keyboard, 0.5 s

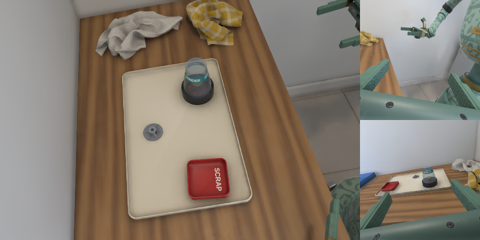R 328 584 622, -97 7 -23, -24 -3 97, 110. L 276 580 151, 32 7 94, 95 0 -32, 110. Base. Camera 766, -8 84 53, 100 9 0

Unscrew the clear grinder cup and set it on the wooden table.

B 50 -56 0.0
